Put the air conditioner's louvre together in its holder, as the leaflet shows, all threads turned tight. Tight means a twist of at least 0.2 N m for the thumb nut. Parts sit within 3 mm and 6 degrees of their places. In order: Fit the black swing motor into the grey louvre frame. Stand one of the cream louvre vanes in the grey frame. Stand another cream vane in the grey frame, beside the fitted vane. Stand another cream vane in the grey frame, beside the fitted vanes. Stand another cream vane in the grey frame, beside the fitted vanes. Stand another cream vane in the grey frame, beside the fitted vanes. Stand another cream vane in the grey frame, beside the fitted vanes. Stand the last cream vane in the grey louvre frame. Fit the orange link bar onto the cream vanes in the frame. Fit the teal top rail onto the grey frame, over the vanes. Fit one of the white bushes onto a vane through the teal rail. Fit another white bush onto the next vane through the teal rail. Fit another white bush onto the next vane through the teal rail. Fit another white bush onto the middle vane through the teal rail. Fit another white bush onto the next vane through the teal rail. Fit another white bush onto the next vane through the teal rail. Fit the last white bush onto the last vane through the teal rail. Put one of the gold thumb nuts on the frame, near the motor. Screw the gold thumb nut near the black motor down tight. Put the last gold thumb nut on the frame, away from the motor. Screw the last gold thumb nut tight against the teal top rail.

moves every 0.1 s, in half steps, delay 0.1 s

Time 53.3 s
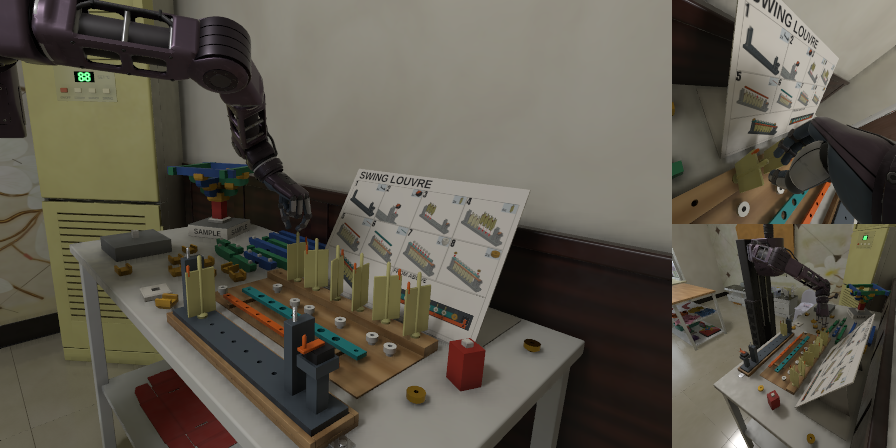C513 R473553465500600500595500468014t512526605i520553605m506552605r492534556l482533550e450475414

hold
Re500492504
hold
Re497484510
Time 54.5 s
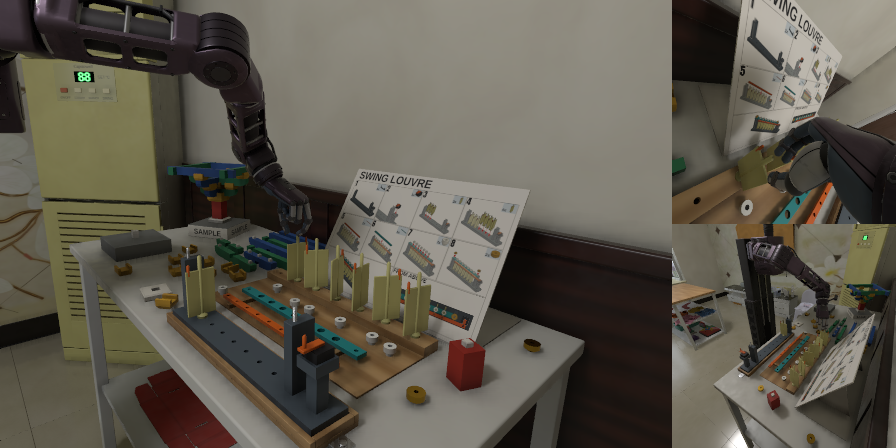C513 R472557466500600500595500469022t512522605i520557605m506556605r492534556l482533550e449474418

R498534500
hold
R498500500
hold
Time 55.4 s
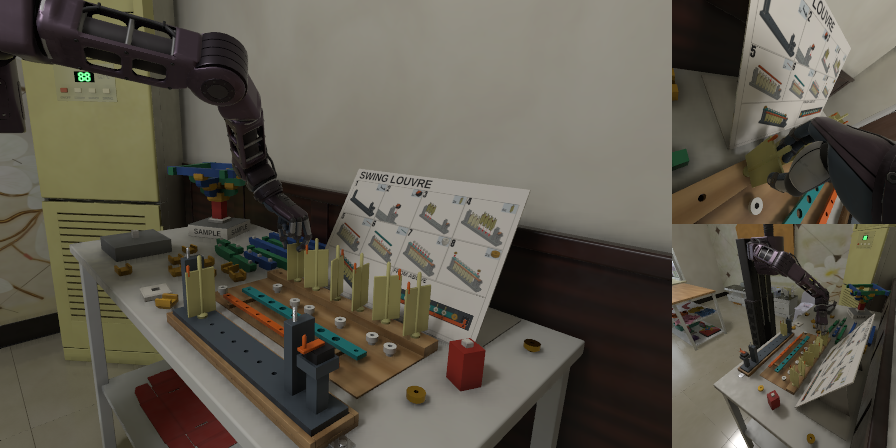C513 R472564466500600500595500469018t512524605i520556605m506555605r492534556l482533550e447479419

Rt500505500i500496500m500495500
R500498498t500505500i500496500m500494500
R500498498t500505500i500496500m500494500
R500498498t500505500i500496500m500494500
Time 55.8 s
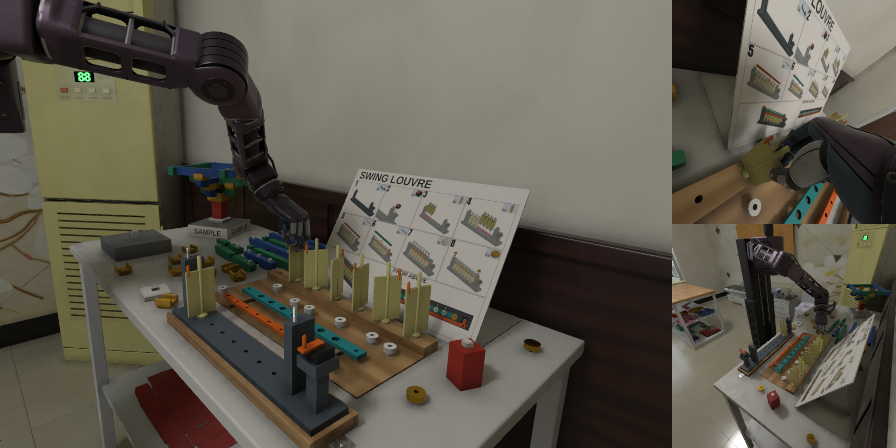C513 R473564465500600500595500469007t513530605i520551605m506549606r492534556l482533550e448479418

Rt500505500i500495500m500495500
Rt500501499i500495500m499499499
R498500500t500505498i500499499m499497498
Rt501511496i499498498m499494497r500500498l500500499
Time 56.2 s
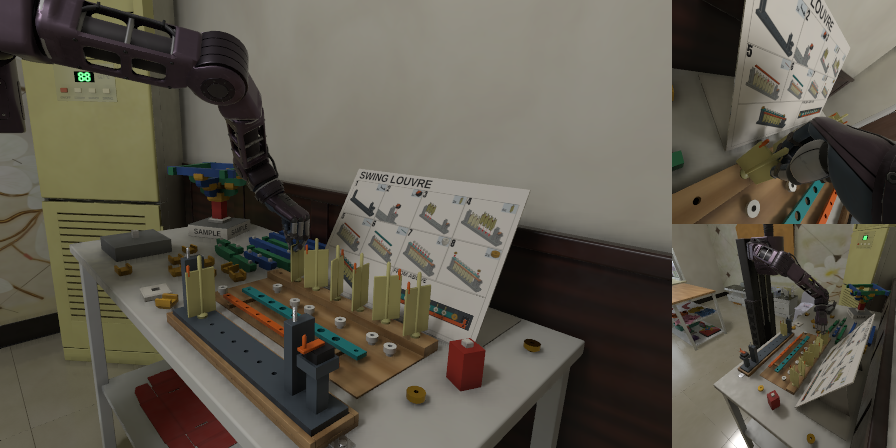C513 R473564465500600500595500469002t512532606i520547606m506545606r492534556l482533550e448479418

R498494500t502517494i499496498m499492496l500500498
R498488500t502517494i499494498m499491496r500500497
R498480500l501500498
R496474500r500500498l501500498e504480496
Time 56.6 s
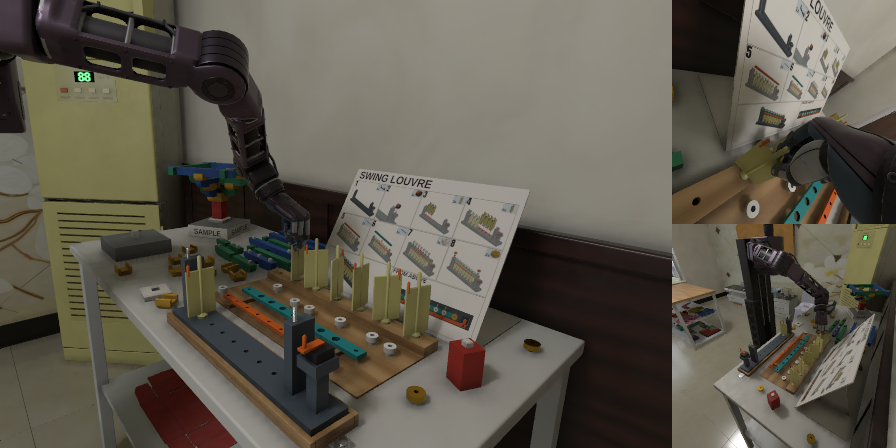C513 R473563465500600500595500469000t513534605i520547605m505545606r492534554l482533548e448479418

R496468500m500491495r500500498e504474498
R496466498r500500498l500500498
R493466490498486500500
R487466477500468500500r499500498l500500498
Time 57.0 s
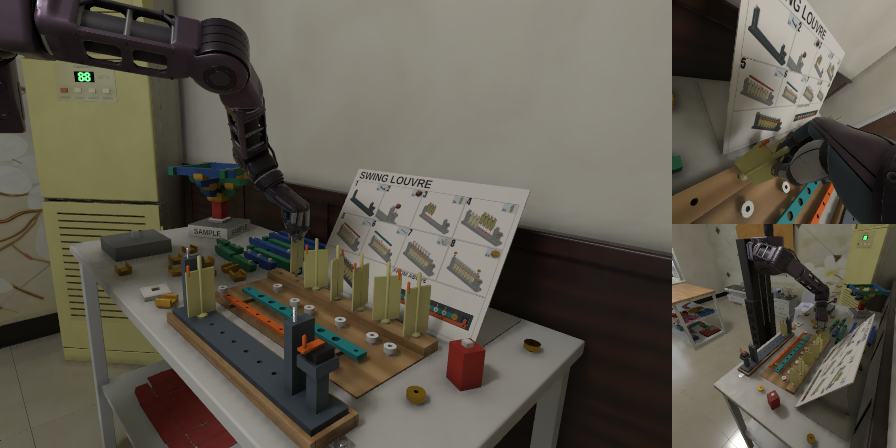C513 R473558465500600500595500469000t513534605i520547605m505544606r492534551l483533546e449474417

R478464459500442500500
R467466444500422500500r500500498l500501498e523472377
R460466436500408502500e513496345
R460466434500404502500
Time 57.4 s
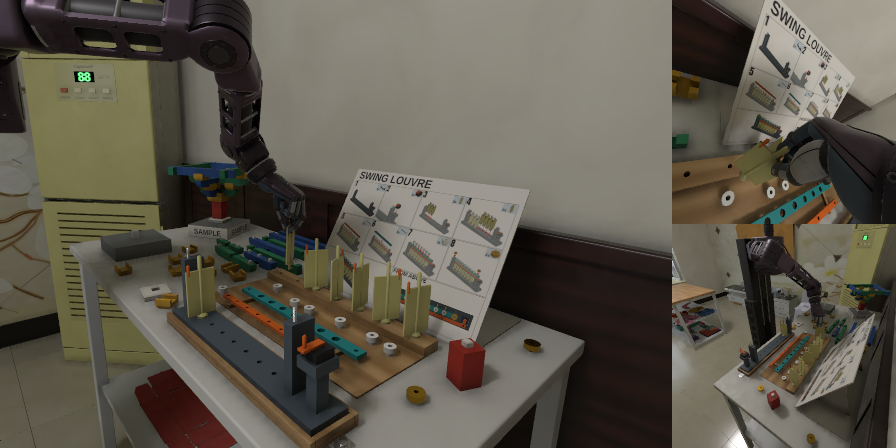C513 R470551458500600500600500503000t513534605i520547605m505544606r492534549l482533544e452468402

R462462434500402500500t501515494r500501499l500501499
R462462436500402500500
R462466436500404502500
R464468436500406502500
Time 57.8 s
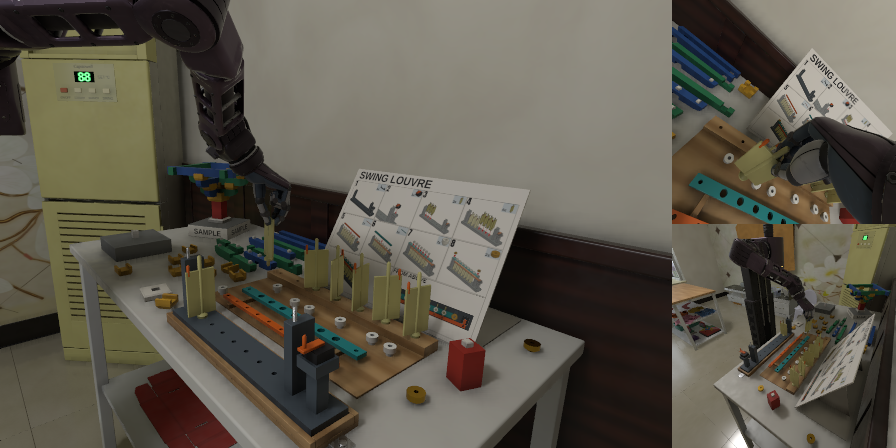C513 R463545444500600499577500564000t513534605i520547605m505544606r492534548l482534543e450466372

R467470442500416502500r499501499l500501500
R471472450502424502500
R475474456500430502500
R475476454500428502500
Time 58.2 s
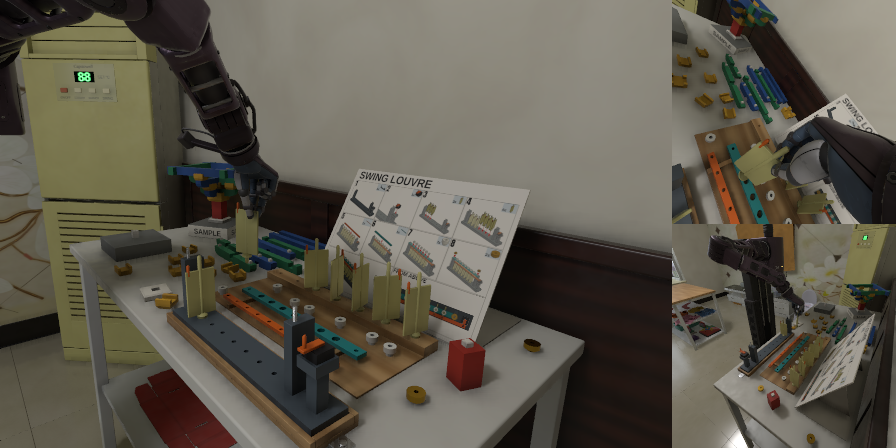C513 R456539432500600499529501596000t513534605i520547605m505544606r491535547l482535543e442463352

R473476450500424502500
R469494446500418502500
R465526442500412502500
R469562446500416502500
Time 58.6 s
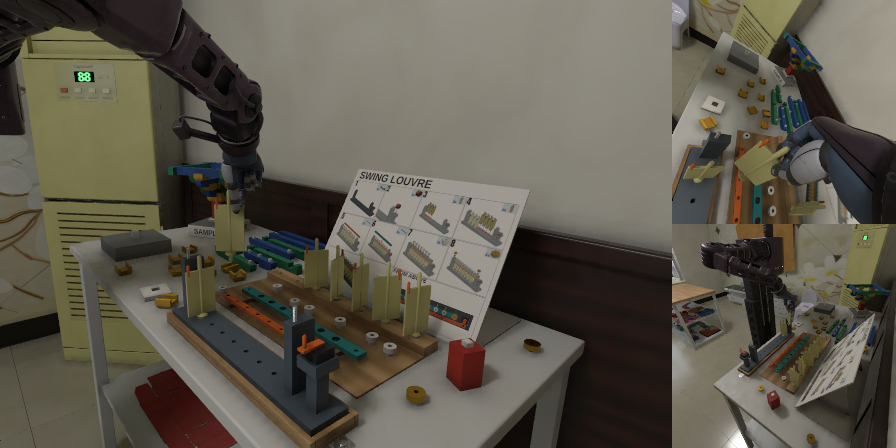C513 R451535423501600500479501598000t513534605i520547605m505544606r491535547l482535543e435469343

R477590457500434502500
R484588471498456502500
R491566483498474500500
R494538492500486500500
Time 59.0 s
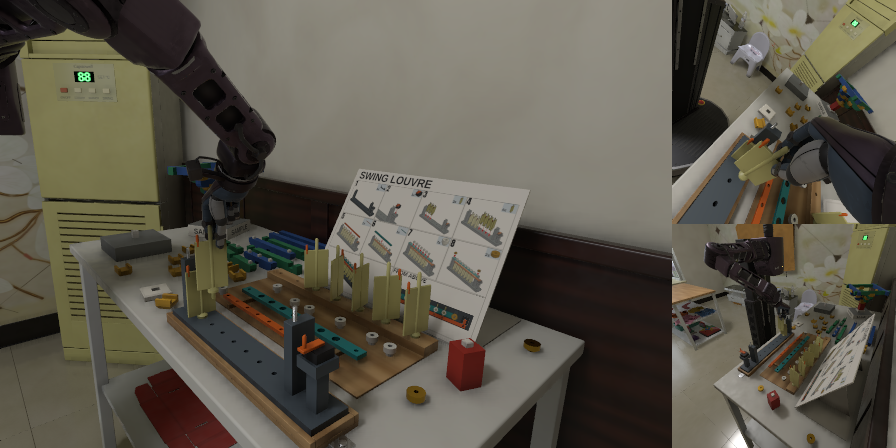C513 R446550413500600500437500578000t513534605i520547605m505544606r491535547l482535543e439468349

R496520498
R498508500
Rt500515494i498494498r500501500
hold
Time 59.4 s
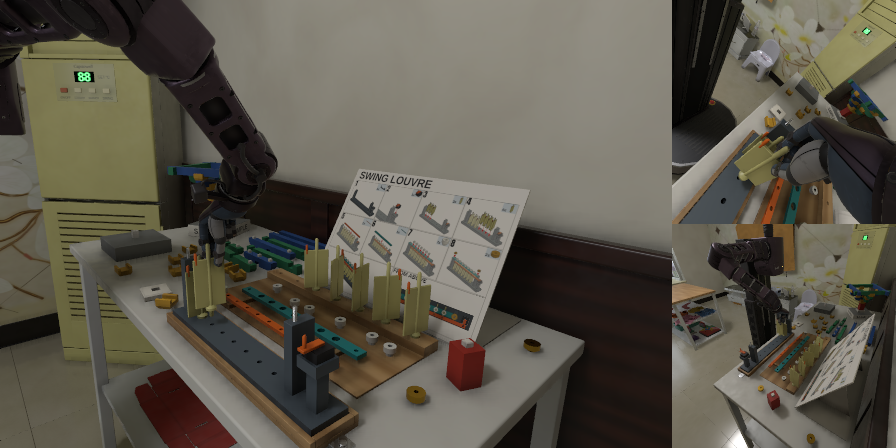C513 R445556412499600500432500574000t513534605i520547605m505544606r491535547l482535543e442469352

R498500502
hold
hold
hold
R498498500500496500500
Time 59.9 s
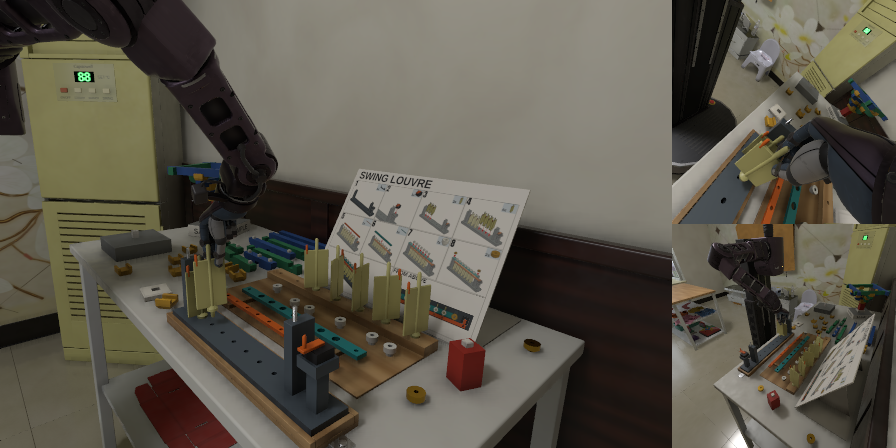C513 R445556412500600500432500574000t512534605i519547605m505544606r491536547l482535543e442469352

R498498502504482504500
R498500504506470506500
R498506504504476506500
R498510502
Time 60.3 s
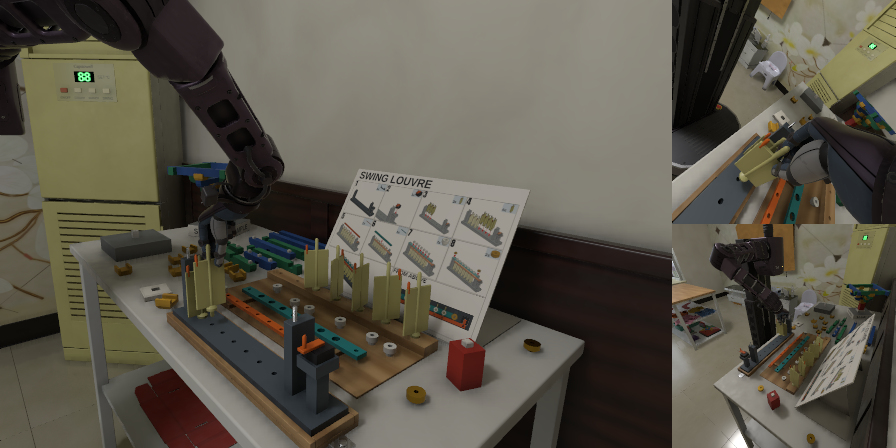C513 R445556413497600502424496564000t512534605i519547605m505544606r491536547l482535543e443470354

R498510500
R498510500
R498512500
R498512502
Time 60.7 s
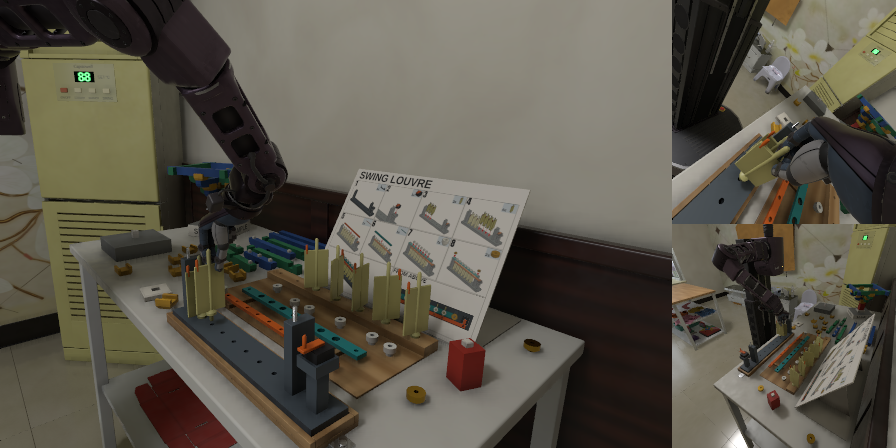C513 R445558413496600502422495563000t512534605i519547605m505544606r491536547l482535543e444471357

R498512502e491528489
R500510502e489530483
R498512498
R498512500
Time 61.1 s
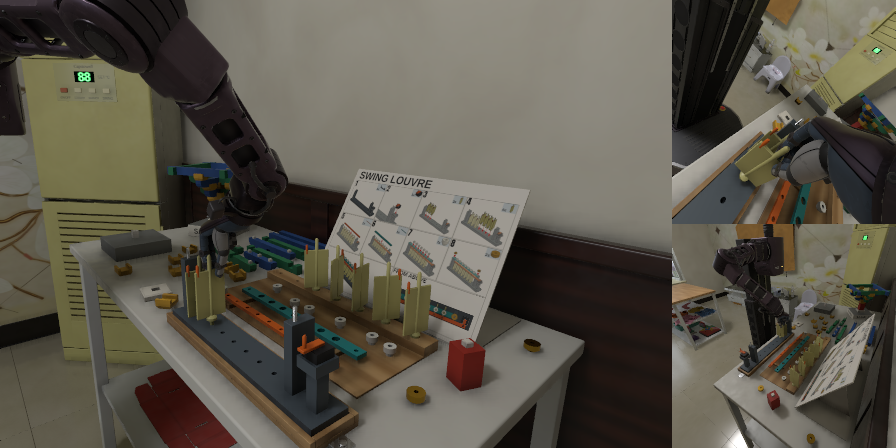C513 R445561413496600502422495563000t512534605i519547605m505544606r491536547l482535543e444475356

R498512502t499515494
R498510502
hold
R498502500
